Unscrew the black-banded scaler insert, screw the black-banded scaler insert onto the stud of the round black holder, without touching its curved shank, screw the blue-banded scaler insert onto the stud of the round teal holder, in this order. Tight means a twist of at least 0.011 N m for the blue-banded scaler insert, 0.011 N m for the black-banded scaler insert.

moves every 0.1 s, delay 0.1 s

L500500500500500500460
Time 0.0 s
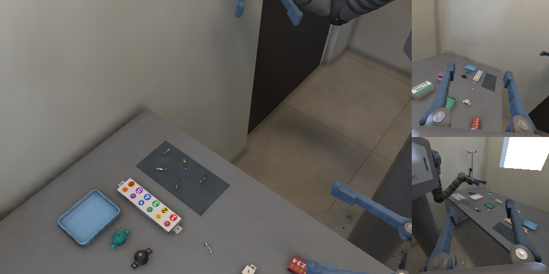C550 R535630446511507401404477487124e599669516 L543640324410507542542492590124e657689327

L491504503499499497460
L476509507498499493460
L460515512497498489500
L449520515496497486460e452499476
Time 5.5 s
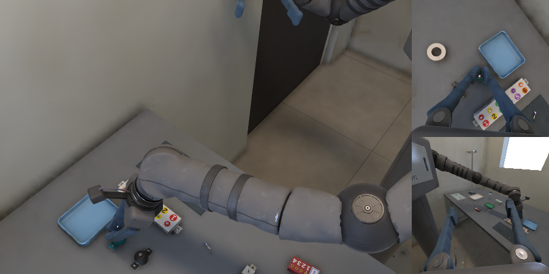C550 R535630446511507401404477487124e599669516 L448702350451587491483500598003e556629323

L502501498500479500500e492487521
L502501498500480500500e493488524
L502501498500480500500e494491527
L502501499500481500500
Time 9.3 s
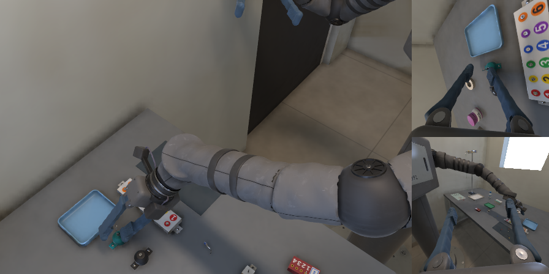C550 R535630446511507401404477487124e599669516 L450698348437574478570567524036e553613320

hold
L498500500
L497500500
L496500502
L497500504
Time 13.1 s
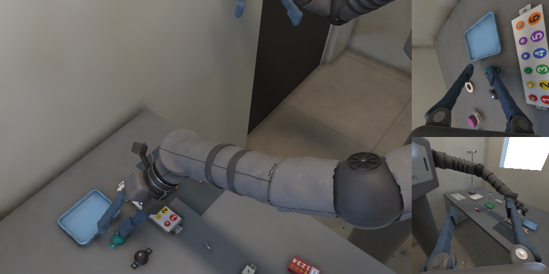C550 R535630446511507401404477487124e599669516 L449698350437574478570567524036e553614322

hold
L501500496
hold
hold
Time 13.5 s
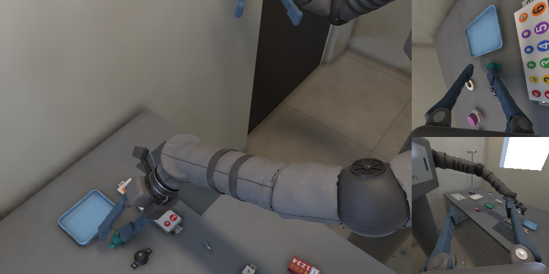C550 R535630446511507401404477487124e599669516 L449698348437574478570567524036e553614320

hold
L499500500
L498500500
hold
L498500502
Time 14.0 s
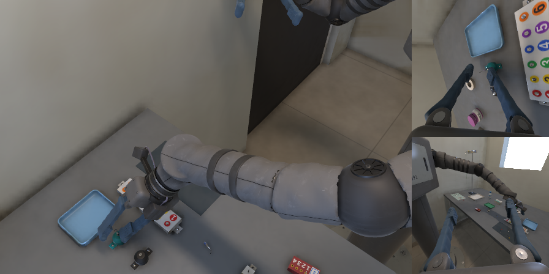C550 R535630446511507401404477487124e599669516 L449698348437574478570567524036e553614320

L498500502
L498500503
L498500503
L498500503
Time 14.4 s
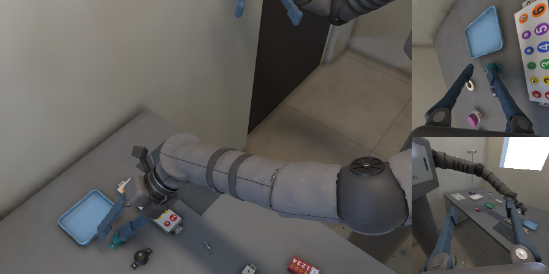C550 R535630446511507401404477487124e599669516 L449698349437575478571567524036e553614321

hold
L498500503
hold
L498500503
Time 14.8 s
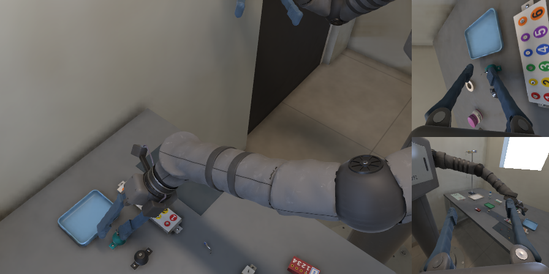C550 R535630446511507401404477487124e599669516 L448698349437575478571567524036e553614322

L498500503
L498500503
L498500503
L498500503
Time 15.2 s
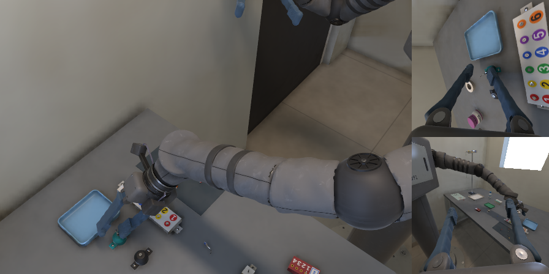C550 R535630446511507401404477487124e599669516 L448698350437575478571566524036e553614323

hold
hold
hold
hold
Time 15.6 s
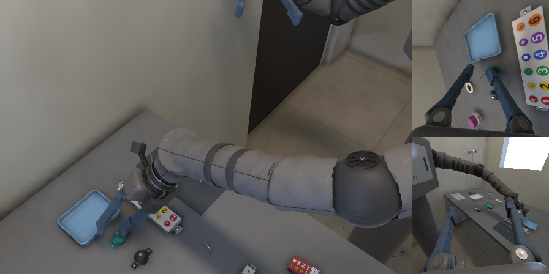C550 R535630446511507401404477487124e599669516 L448698351437575478571567524036e552615324

L501499500
L502499500
L504499497
L505499494
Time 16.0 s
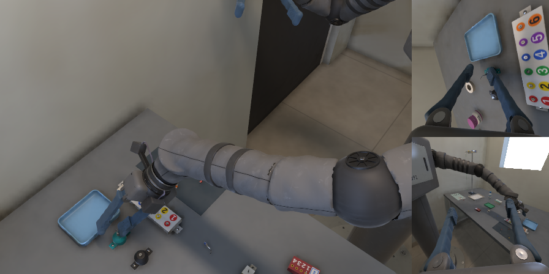C550 R535630446511507401404477487124e599669516 L448698351437574478570567524036e552614323

L504500490
L503500489
L501500491
L499500495
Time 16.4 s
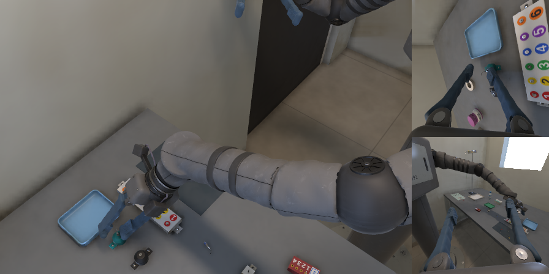C550 R535630446511507401404477487124e599669516 L449698348437574478570567524036e553613320

L497500500
L497500503
L497500505
L497500506
